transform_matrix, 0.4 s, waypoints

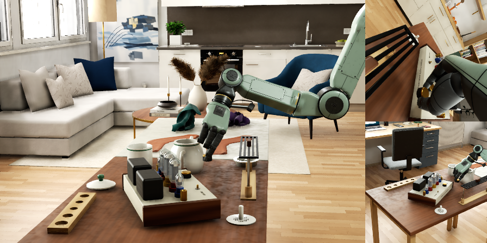R 613 -173 120, 30 -20 -93, 53 85 -1, 13, tips 20 34 148, 20 78 150, 8 54 76, -14 52 67. Base. Camera 1409 1373 548, -41 -89 -18, -91 42 -1
matrix: -0.796 0.526 0.298 0.613 0.489 0.850 -0.196 -0.173 -0.356 -0.011 -0.934 0.120; gripper: 0.013; thumb: 0.020 0.034 0.148; index: 0.020 0.078 0.150; middle: 0.008 0.054 0.076; ring: -0.014 0.052 0.067
base: 0.000 0.000 0.000

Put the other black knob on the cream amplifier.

matrix: -0.782 0.546 0.300 0.699 0.510 0.838 -0.194 -0.060 -0.357 0.001 -0.934 0.122; gripper: 0.000; thumb: 0.021 0.045 0.146; index: 0.022 0.068 0.148
